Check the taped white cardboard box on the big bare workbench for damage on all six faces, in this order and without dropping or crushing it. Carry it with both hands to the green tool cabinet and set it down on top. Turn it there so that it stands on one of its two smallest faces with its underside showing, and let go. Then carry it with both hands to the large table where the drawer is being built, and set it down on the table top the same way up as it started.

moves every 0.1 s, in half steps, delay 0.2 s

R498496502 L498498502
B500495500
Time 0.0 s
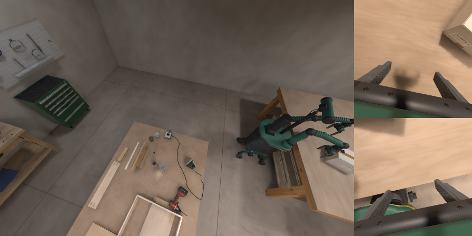C555 R987871372500600500472500404110e923807418 L999856446500600500472500404110e999827484

R498498502 B500482500
B500466500
B501455500
B501454500
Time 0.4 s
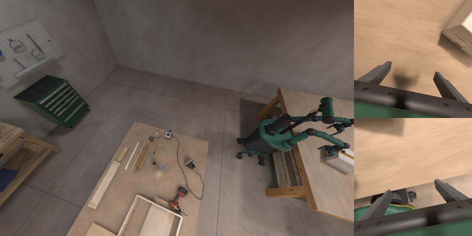C555 R985870368499600499472499404110e921807411 L999856442499600499472499404110e999828476

B500461500
B500474500
hold
hold
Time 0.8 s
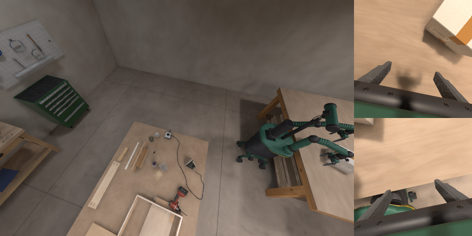C555 R979872346500600501472501404110e916807394 L999856419500600501472501404110e995827460

hold
hold
hold
hold
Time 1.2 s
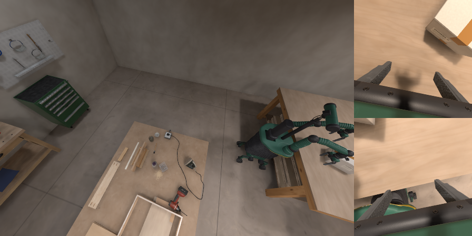C555 R981870351500600499472499404110e916807395 L999856425499600500472499404110e995827461

hold
hold
hold
R513498501505502495470 L511500506492498500470
